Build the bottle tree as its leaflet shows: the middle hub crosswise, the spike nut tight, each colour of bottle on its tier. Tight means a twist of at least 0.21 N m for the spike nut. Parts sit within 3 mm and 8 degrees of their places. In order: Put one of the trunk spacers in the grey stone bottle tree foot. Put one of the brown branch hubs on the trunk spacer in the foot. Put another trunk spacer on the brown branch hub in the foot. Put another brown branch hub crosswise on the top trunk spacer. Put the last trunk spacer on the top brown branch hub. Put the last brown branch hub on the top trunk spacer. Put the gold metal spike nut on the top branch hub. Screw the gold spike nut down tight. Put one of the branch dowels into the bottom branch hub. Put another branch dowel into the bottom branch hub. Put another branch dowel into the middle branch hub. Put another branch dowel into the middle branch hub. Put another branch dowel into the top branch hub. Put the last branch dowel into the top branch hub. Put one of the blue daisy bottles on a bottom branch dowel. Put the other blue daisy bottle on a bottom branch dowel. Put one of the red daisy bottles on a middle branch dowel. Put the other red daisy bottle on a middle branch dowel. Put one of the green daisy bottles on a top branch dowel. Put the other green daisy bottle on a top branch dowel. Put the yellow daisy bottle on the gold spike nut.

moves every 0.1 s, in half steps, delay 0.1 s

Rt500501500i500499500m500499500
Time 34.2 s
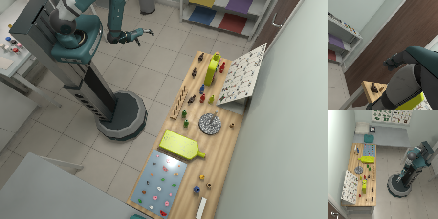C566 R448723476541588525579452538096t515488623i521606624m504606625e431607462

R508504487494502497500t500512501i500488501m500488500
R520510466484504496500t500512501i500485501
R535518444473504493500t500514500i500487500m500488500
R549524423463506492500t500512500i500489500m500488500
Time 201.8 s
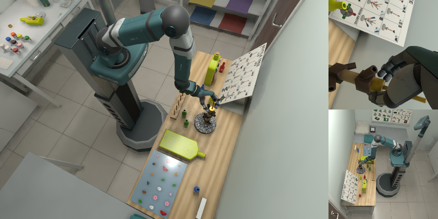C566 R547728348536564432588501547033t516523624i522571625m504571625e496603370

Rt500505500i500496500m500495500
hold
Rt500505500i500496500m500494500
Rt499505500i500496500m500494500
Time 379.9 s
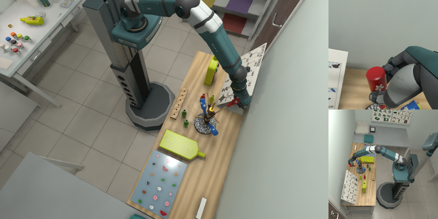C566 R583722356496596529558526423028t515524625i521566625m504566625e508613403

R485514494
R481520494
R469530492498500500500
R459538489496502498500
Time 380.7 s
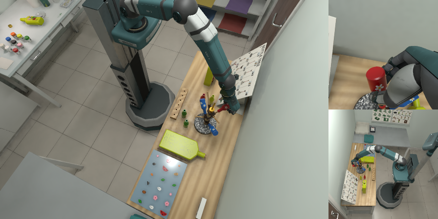C566 R571734352494596527558526423028t515524625i521566625m504566625e506615399

R486512496
hold
hold
R498500498t500505499i500497499m500499499
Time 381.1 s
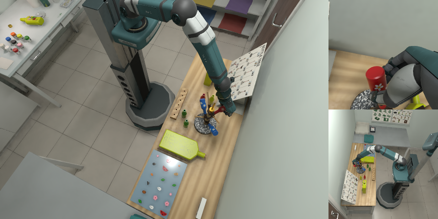C566 R568737351494596527557525422028t516524625i521567626m504566625e505616398

R498498498t499500500i501500500m500499500
Rt500498500i500502500m500502500
R500494498t500496500i500504500m500504500
R501474492500502500500t500490500i499511500m500511500
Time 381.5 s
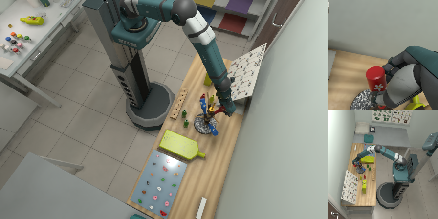C566 R568737351494596527557525422030t516522625i521568626m504566625e505616398

R499452490t500492500i500511500m500512500
R488434499498504498500i500507500
R473420511498506496500t500499500
R455408525497508494500
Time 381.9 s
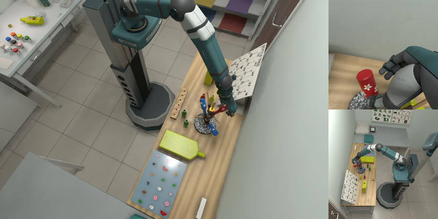C566 R567728350495596527556525421050t516514625i521579626m504579625e502609399

R443406536497510492500
R432414548495512487500
R424432562492516481500
R420468577491520471500
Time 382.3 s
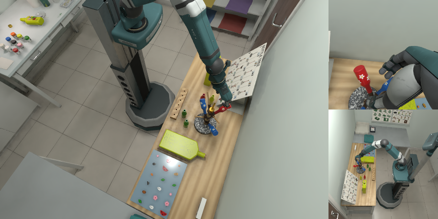C566 R556708357505597523552518416051t516514625i521579626m504580625e491588407

R419506589490524465500
R423540592491522461500
R429560588493520457500
R440578582495520457500
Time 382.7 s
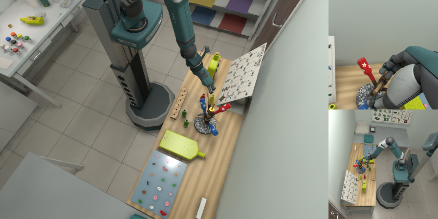C566 R540707374532594513540499408051t516514625i521579626m504580625e484578414

R449592575499518458500
R463606560503516460500
R479616546504514462500
R493624529508512469500
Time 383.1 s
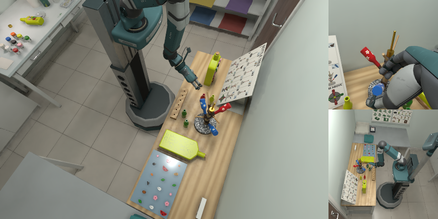C566 R530725389560580505525488404051t516514625i521579626m504580625e500602402

R505626513511510477500
R516622498514510484500
R524616487516510488500
R524604483513508491500
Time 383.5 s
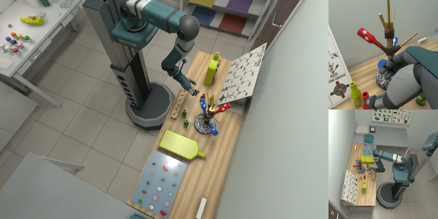C566 R531751392574567506515491402051t516514625i521579626m504580625e510638397

R520588484511506493500
R516564488508506497500
R509542489506504499500
R503520494
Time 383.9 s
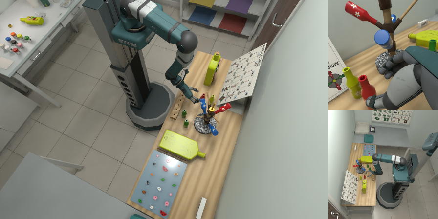C566 R536769389578562507510499401051t516514625i521579626m504580625e510655398

hold
hold
R500500498
R502502498
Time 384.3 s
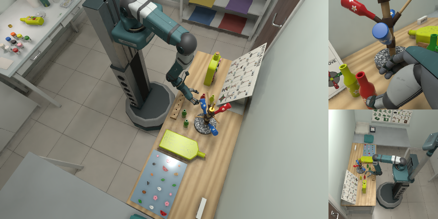C566 R537772388578562507509500400051t516514625i521579626m504580625e510657398

R512512501500498500500
R524522503500496500500
R530528503500494500500
R530528503500494500500
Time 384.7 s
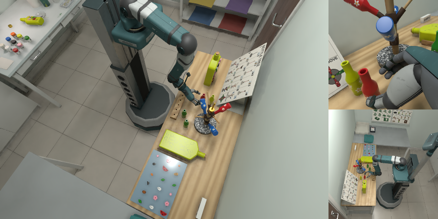C566 R540775389578561509511500401051t516514625i521579626m504580625e511659399

R524524505
R516516502500498500500
R508510501
hold
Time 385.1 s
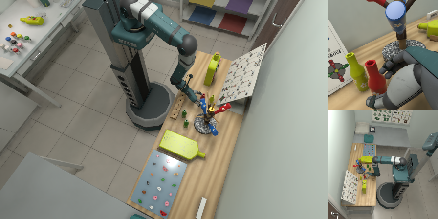C566 R545780389578561511514500401051t516514625i521579626m504580625e511663402

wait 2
R500498500500500500500t500506500i500495500m500495500
hold
Rt499506499i500494499m500495500
Rt499505499i500494499m500495500
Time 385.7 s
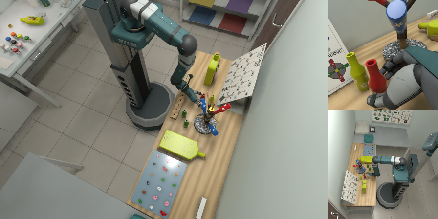C566 R545780389578561511514500401043t516518625i521576626m504576625e512663402

Rt500504500i500495500m500495500
Rt500503500i500496500m500495500
Rt500503500i500496500m500495500
Rt500504500i500495500m500495500
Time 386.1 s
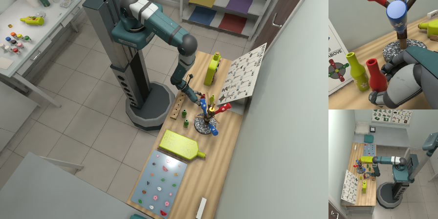C566 R545780389578561511514500401032t515523624i521570625m504570625e512663402

Rt500500499i500501500m501500500
Rt500504499i500499499m500500499
R498490502498498504500t500505499
R496472502493494511500i500498500m500499500
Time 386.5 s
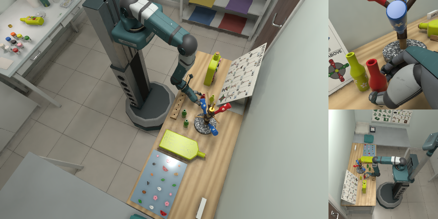C566 R545780389578561511514500401031t515523624i521569625m504568625e512663402

R494466503484486520500i500498500m500498500
R491472507476476533500t501502500
R489478511471468541500
R489480511469462545500t501503500
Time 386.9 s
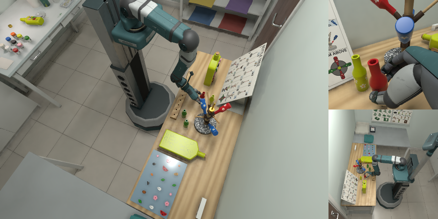C566 R543775390566574511525492404030t515524624i521568625m504568625e513654401

R491484511469460545500
R493490511471456543500t500505499i500497499
R499496510471454543500m500498499
R505500509473452541500
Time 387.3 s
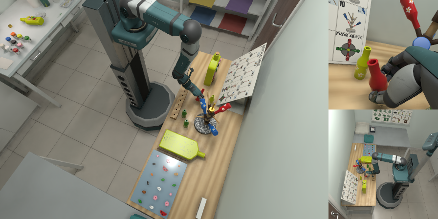C566 R540772392536593507556484419030t516524624i521568625m504568625e514642401

R509506507475452539500i500497500
R511514505475450537500
R514522504478454534500
R509534505485462526500
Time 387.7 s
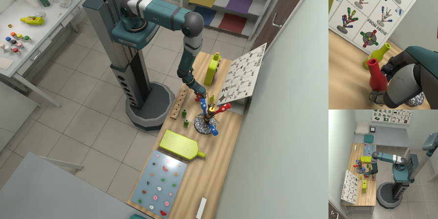C566 R540774393507600495584492447029t515524624i521568625m504568625e515636404

R507538505492478515500
R504534500500496504500
R500526498506508499500
R500516498511516495500
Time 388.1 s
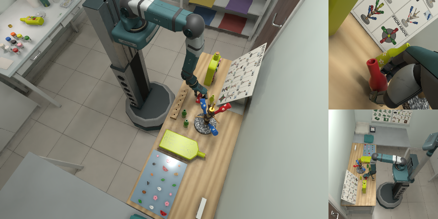C566 R541782393495599488593500463029t515524624i521568625m504568625e517641406

R498508498511518493500
R498504498511520493500
R498504498511520493500
R498504498511520491500
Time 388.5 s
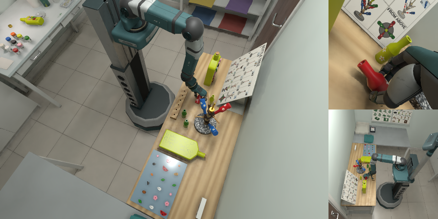C566 R541784393498600496587500451030t515524624i521568625m504568625e516643405

R498504498511520491500
R498504498511520493500
R498504498511520493500
R498502498511520491500
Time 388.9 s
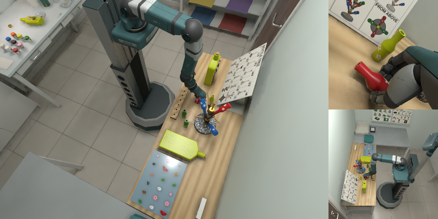C566 R541785393504600504579499439030t515523624i521568626m504568625e515644404

R498502498511522489500
R496502500512524487500
R496502500512526483500
R496502498512526481500
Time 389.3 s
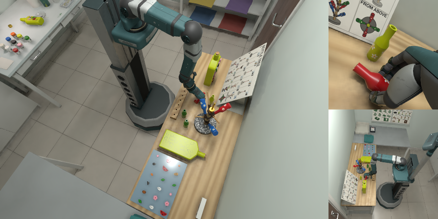C566 R541785393514598512568499427030t515523624i521568625m504568625e515646403

R496502498512528481500
R494500497514528482500
R494502497512526479500
R494502497512526479500
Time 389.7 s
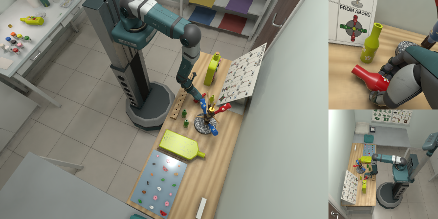C566 R541785392530594517552499414029t515524624i521568625m504568625e514649402

R496502500511524477500
R494502499509522475500
R494504501509522473500
R494504501509522471500
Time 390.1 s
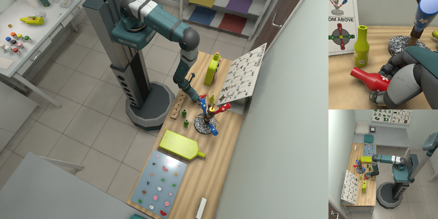C566 R540785392548586517535499406029t515524624i521568625m504567625e513655401

R494502499507518473500
R496502500507514479500
R498502500506510487500
hold
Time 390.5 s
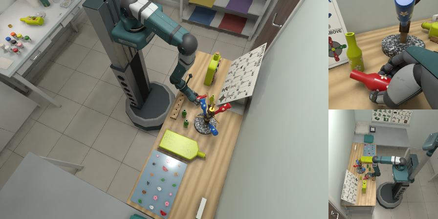C566 R540785392565574514522499402028t515524624i521568625m504567625e511662401

R498500500500502498500
hold
Rm500500501
Rt501506499i499495498m500499500
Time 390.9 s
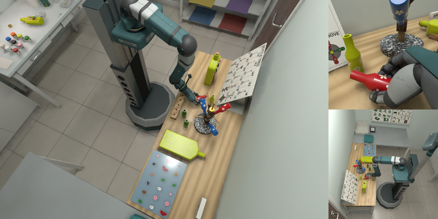C566 R540785392568572514520500402028t515524624i521568625m504567625e511664401

R500498500t501507499
R500484500t501504499i500497499
R498460498498500500500t501504500
R485436490490498503500i500496500
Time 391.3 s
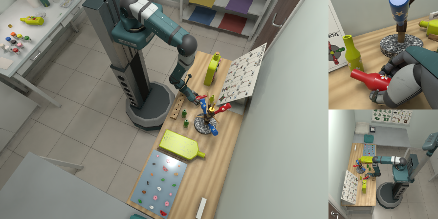C566 R540784392568572514520500402028t515525624i521568625m504567625e511662401

R464420480477494507500t501506499
R445414467466492514500t501505499
R437414456455490519500t501506499m500499500
R438414446449490522500t501506499i500494499m500498500
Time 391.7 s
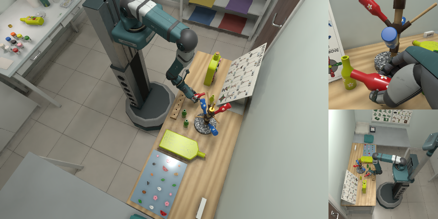C566 R532768387563577505524486404028t515525624i521568626m504567625e509649395

R447412439449492524500t501508498i500494498
R455410434449492526500t501509498i500493498m500497499
R464408429446492530500t501510498
R468410426448492532500
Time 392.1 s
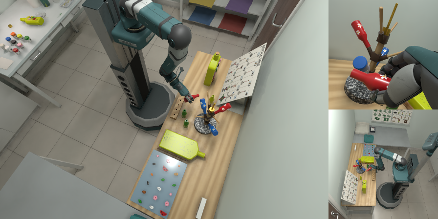C566 R520750374549584478535458416027t515525624i521567625m504566625e500634387

R473412424450494532500
R475416421448496532500
R476424413448498534500
R480442411450500532500
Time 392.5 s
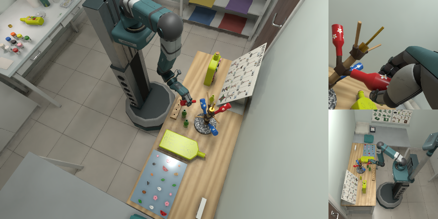C566 R514730357531580448551440439027t515525624i521567625m504566625e491619384

R486466412457502527500
R496492429467502520500
R507510457479500512500
R512512481489498505500
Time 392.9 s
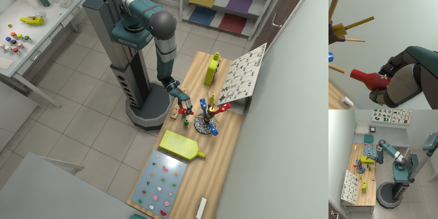C566 R510722338515564425564436458027t515525624i521567625m504566625e485617381

R507508495t501508498m501498499
Rt501506499i499495499m501499500
R500500500500500500500
R500500500
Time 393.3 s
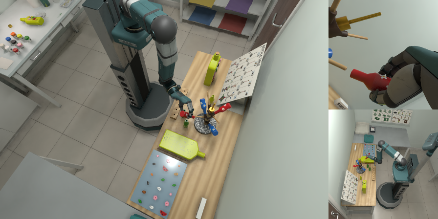C566 R512723335514561422566435462027t515525624i521567625m504566625e486620380

R500500500502500500500
R502500500508500499500
R502500498514502500500
R502500498514502500500
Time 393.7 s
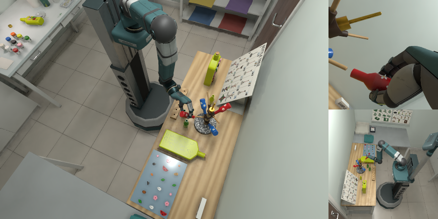C566 R512724335514563423566436460027t516525624i521567625m505566625e486619380

R502502498514502500500
R502502498514502500500
R502500498514502500500
R502500498514502500500
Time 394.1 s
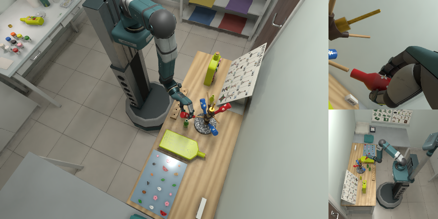C566 R513724335514570430565441453027t516525624i521567625m505566625e485614381

R504502498510502499500
R510508501506500499500
R516514502502498500500
R520518504498496500500
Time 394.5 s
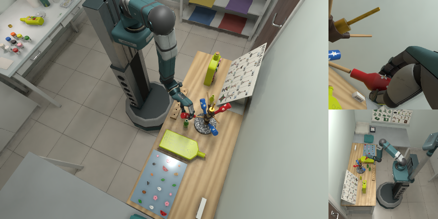C566 R514725335514575436564444448027t516525624i521567625m505566625e485612382

R525526509494494497500
R537536512490492497500
R543542515490490497500
R543542515490490497500
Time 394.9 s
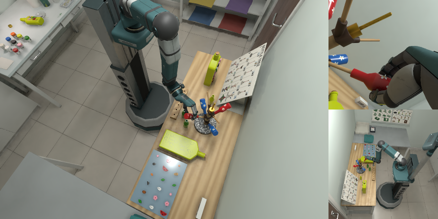C566 R519731336517573434566441453027t516525624i521567625m505566625e489620382

R535534514490492497500
R527526511492494497500
R517516506496496500500
hold
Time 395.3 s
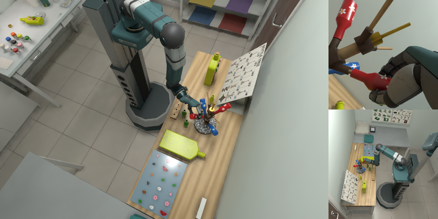C566 R527739339523568430567437461027t516525624i521567625m505566625e494631383

R502500502
hold
hold
Rt500503499i500498499
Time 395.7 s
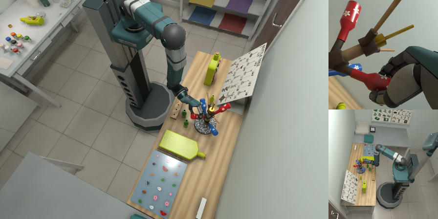C566 R528739339523568430568437462027t515525624i520567625m505566625e495632383

R500498502t501500500i501500500m500499500
Rt500498500i500502500m500502500
R500496504t500496500i500504500m500505500
R494482517500498500500t500490500i499511500m500513500
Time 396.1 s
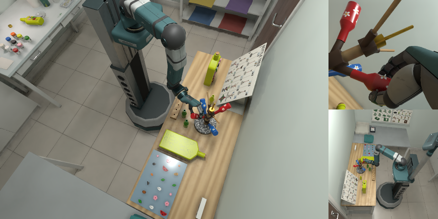C566 R528739339524568430568437462031t515523624i521569625m505567625e495632383

R488470535500498502500t500489500i500510500
R481480558493492511500t500494500
R475498578486488520500t500499500
R472526587478484534500
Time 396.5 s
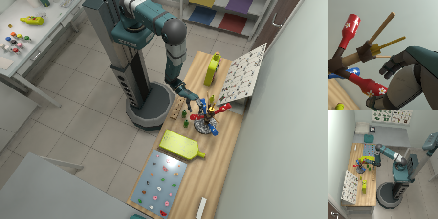C566 R525735349523566429573440467051t515513624i521579625m505579626e496627385

R468552587471480543500
R469578573465480544500
R473596557461480544500
R475608541458482545500
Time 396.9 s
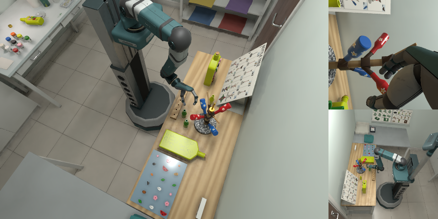C566 R518747365515554417591460490051t515514624i521580625m505579626e502640387

R476612531459484543500
R479604526463486538500
R484590520470488533500
R488566513477492523500
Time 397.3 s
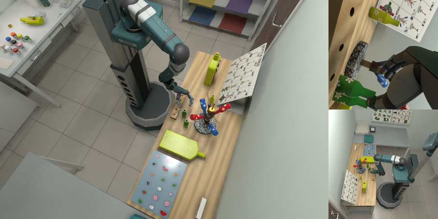C566 R513769371512532406599489509051t515514624i521580625m505579626e502667392

R491544507486494516500
R496522504493498509500
hold
hold
